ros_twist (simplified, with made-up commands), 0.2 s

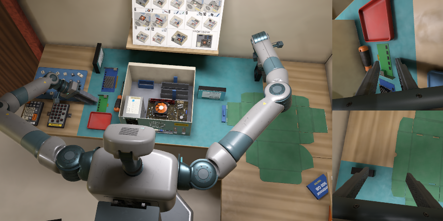R 730 -564 1019, 0 -34 -94, -100 0 0, 96. L 545 346 883, 0 -71 -71, 0 71 -71, 40. Base. Camera -242 -152 2401, 45 5 -89, 10 -100 -1

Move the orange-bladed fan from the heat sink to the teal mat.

right_twist: {linear: {x: -0.039, y: 0.088, z: 0.024}, angular: {x: 0.04, y: 0.08, z: 0.20}}
right_gripper: {position: 0.086}
left_twist: {linear: {x: 0.001, y: 0.016, z: 0.117}, angular: {x: 0.00, y: 0.00, z: 0.00}}
left_gripper: {position: 0.040}
cmd_vel: {linear: {x: 0.000, y: 0.000}, angular: {z: 0.00}}
